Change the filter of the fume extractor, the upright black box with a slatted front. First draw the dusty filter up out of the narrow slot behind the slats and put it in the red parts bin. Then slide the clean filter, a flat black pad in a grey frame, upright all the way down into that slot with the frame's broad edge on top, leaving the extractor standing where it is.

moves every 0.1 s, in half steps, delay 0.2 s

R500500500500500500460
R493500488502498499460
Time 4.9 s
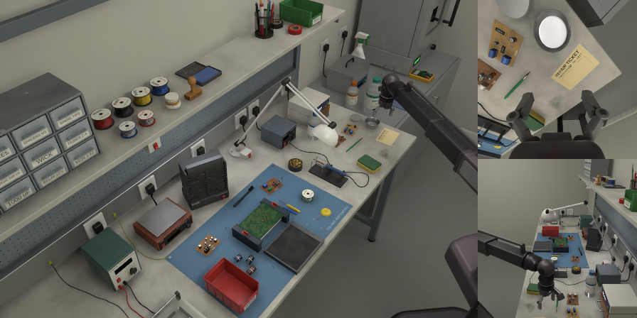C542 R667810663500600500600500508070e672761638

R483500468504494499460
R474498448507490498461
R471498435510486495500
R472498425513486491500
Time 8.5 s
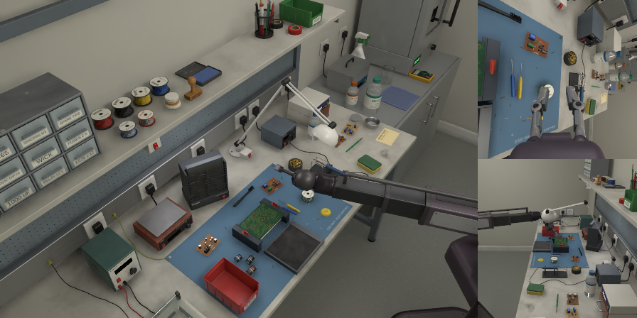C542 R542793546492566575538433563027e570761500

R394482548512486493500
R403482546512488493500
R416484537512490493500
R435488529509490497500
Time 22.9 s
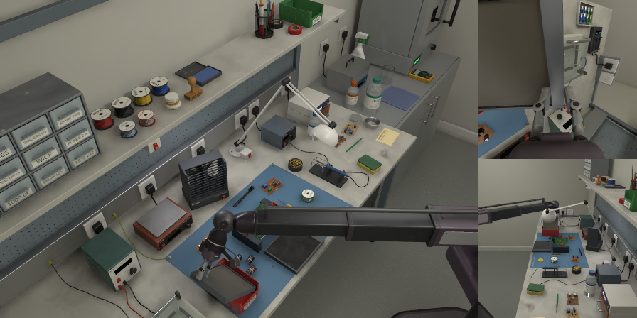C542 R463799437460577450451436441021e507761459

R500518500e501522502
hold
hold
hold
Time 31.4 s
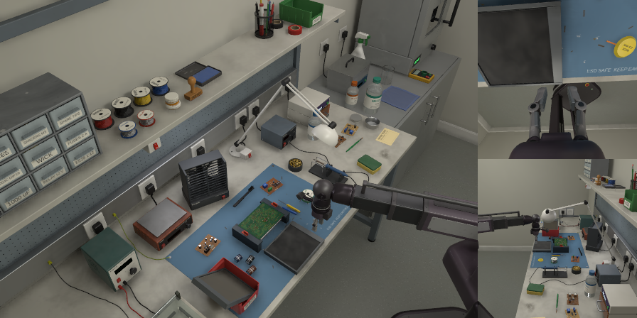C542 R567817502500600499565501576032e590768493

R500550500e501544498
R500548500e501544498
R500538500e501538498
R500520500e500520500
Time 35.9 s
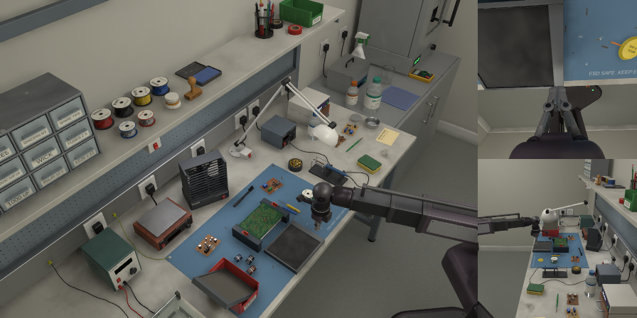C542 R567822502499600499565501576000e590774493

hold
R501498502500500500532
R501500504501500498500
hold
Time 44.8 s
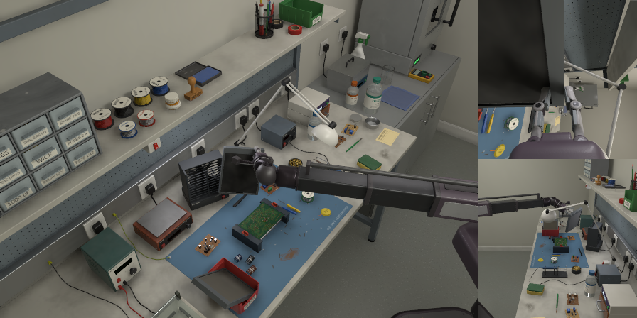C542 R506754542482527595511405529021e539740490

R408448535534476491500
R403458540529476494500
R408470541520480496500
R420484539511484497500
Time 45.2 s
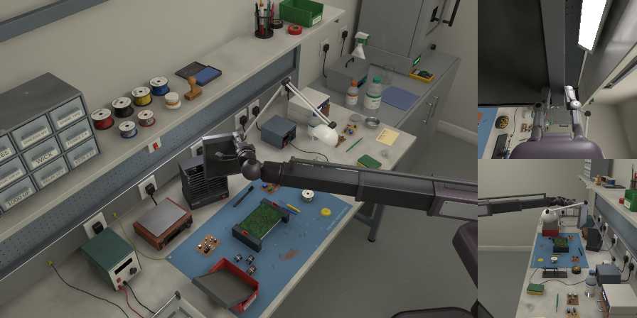C542 R485743550466504594502400505021e526740497

R440494532504488499500
R462498524500492500500
R481498515500496500500
R491500508
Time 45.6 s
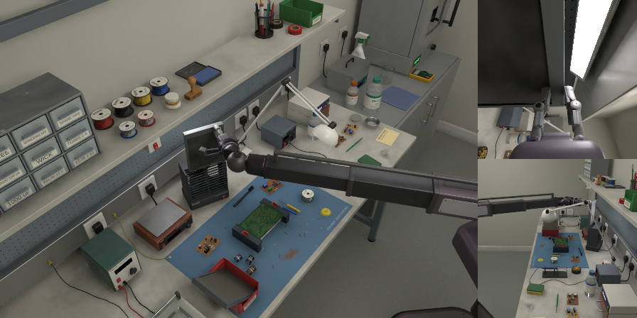C542 R471741557458500591500400500021e516740505

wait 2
R500498500
hold
R500500500
R498502499498498499500
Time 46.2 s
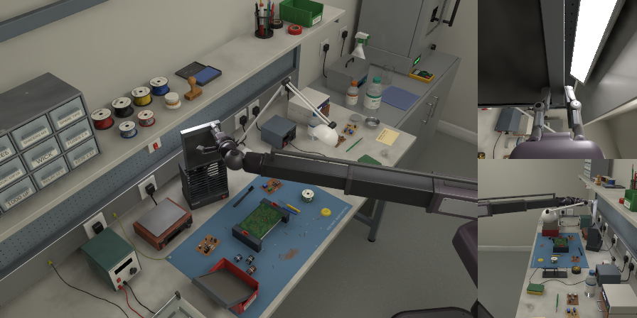C542 R470740558457500590500400500021e515740506

R497504497
hold
hold
R499500502500500500500
hold
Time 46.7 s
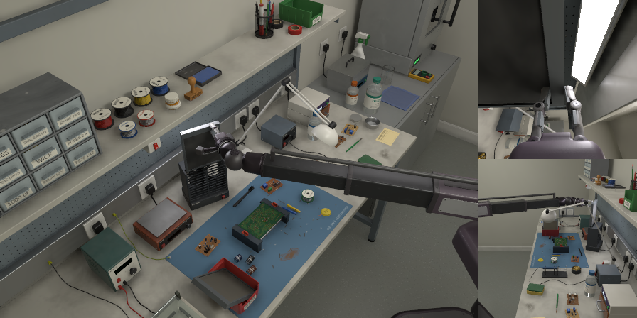C542 R470741558456501590499400501021e515740506

hold
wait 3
R500504500
R500512500e500514500
R500524500e500524500
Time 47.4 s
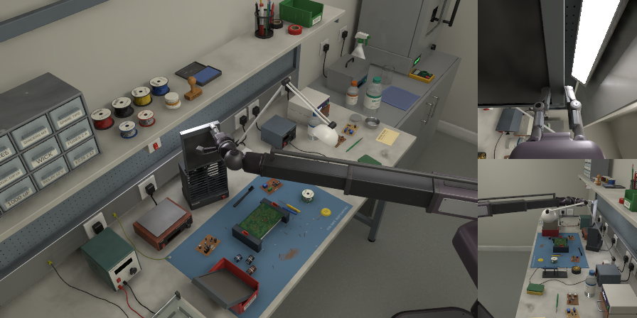C542 R470741558456501590499400501021e515741506

R500538500e500536500
R500548500e500542500
R500556500e500544500
R502554501e500544500
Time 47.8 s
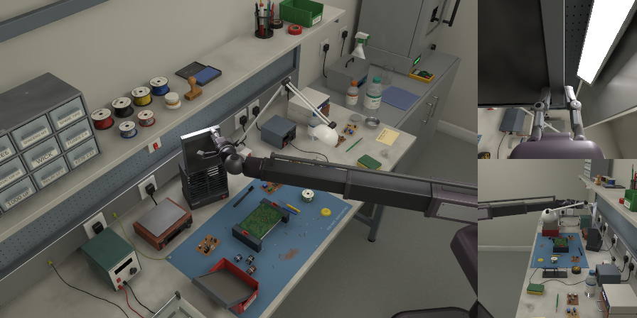C542 R470749558456501590499400501021e515748506

R502550501e500542500
R500550500e500542500
R500550500e500542500
R500552500e500542500
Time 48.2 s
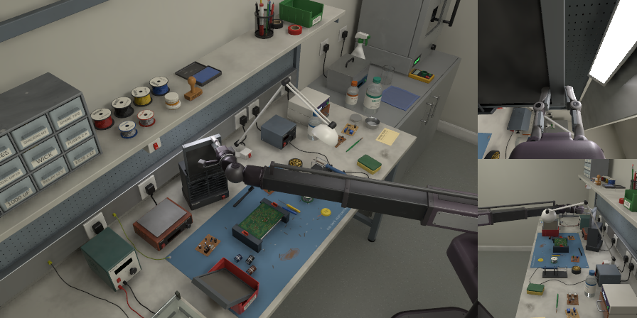C542 R470760558457503590499400502021e515758506

R500548500e500542500
R500548500e500542500
R500548500e500542500
R500548500e500542500
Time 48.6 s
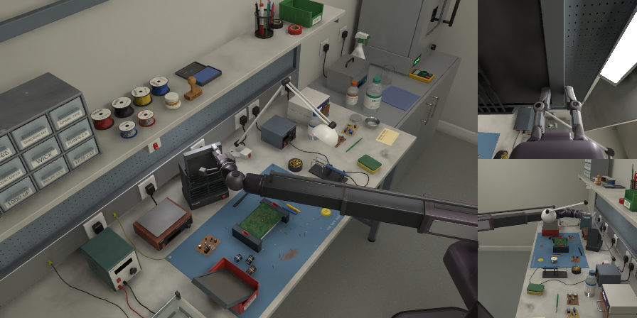C542 R470770558457503590499400502021e515768506

R500548500e500542500
R500548500e500542500
R500540500e500542500
R500528500e500534500
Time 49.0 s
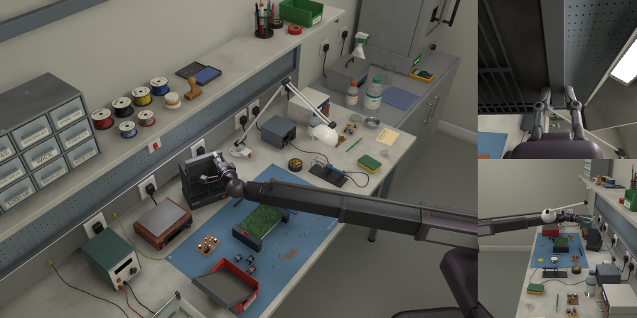C542 R470780558456503590499400502021e515778506

R502514501e500516500
hold
hold
hold
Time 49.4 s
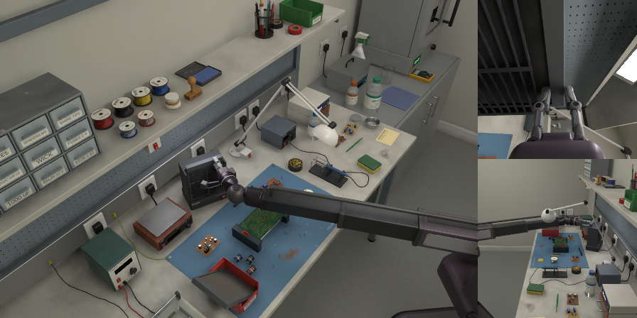C542 R470784558457501590499400501021e515783506

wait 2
R500500500
R500502500
R500506500
R500508500
R500508500
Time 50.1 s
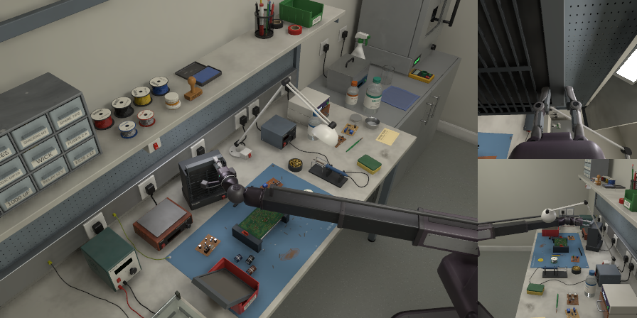C542 R470784558457501590499400501021e515784506

R499500502e500498500
hold
hold
hold
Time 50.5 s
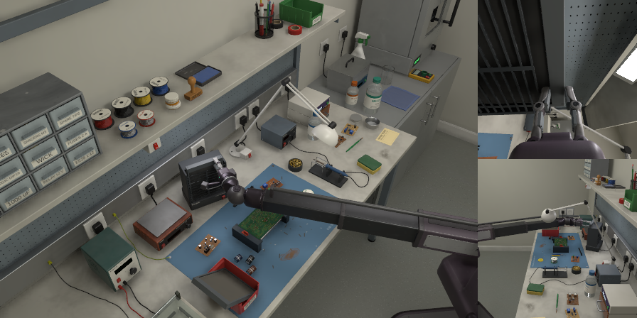C542 R470784558456501590499400500021e515784506

R500500500
R500500500500500500510
R500500500500500500505
hold
hold
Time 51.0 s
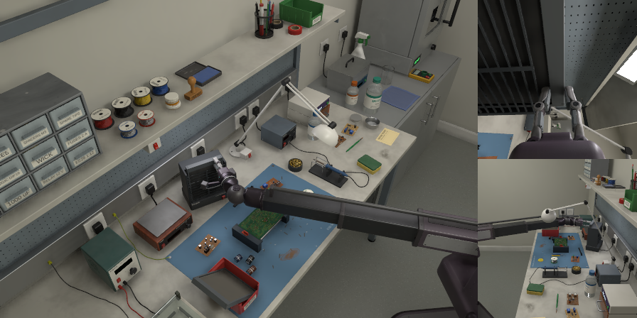C542 R470784558456501590499400501023e515784506

R501500498
R505500491
R510500482
R514498475
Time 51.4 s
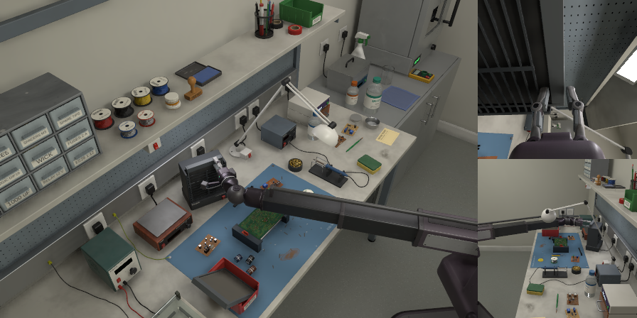C542 R470784557457501590499400501026e515784505

R518502468500500500540
R530508461496500499540
R544516451491500495540
R562522433487500494535
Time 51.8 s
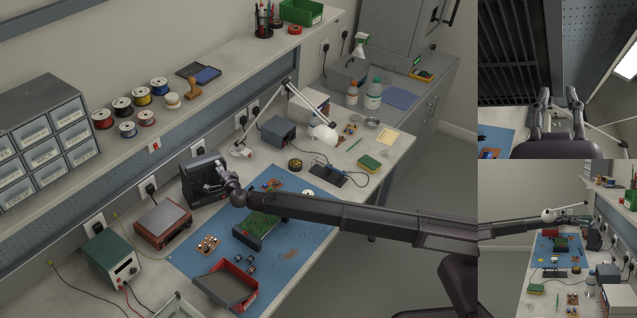C542 R473785551456502590499400501031e520784499

R570526421485500494500
R565524428487500494500
R553522441489500495500
R539516460491502495500
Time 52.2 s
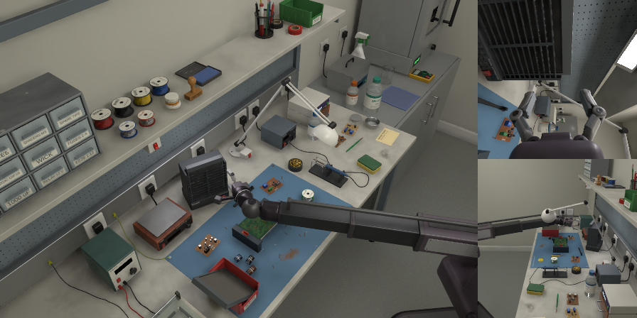C542 R487790536456512589495401511070e534784485

R525510472495500496500
R511506484
R504502495498500499500
R502502501
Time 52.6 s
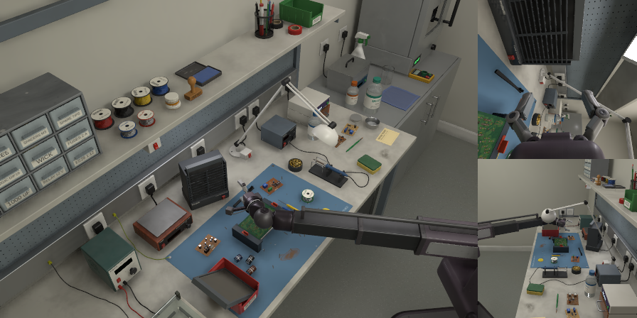C542 R495793527457518588492402516070e540784479

hold
hold
hold
hold
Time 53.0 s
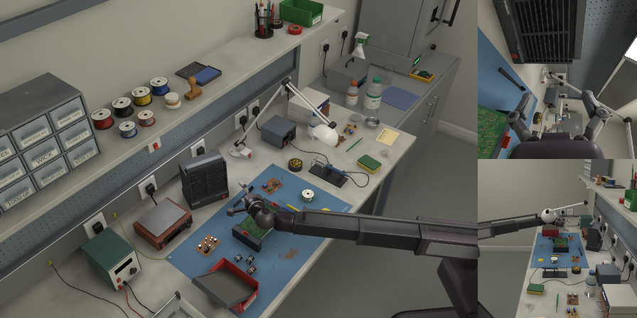C542 R495793527457518588492402516070e540784479

hold
hold
hold
hold
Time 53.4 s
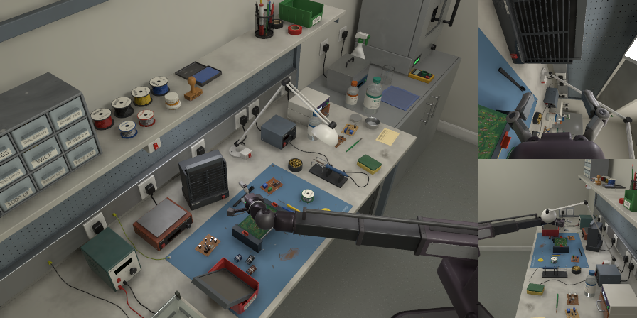C542 R495793527457518588492402516070e540784479

hold
hold
hold
hold
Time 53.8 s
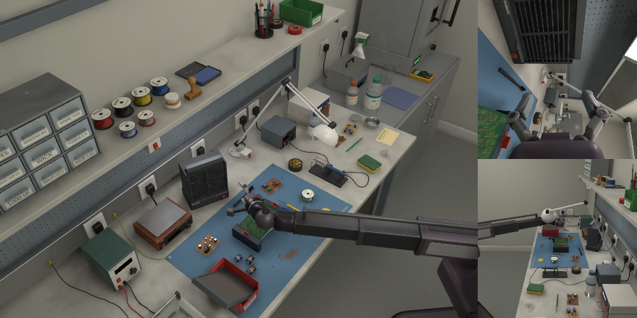C542 R495793527457518588492402516070e540784479

done
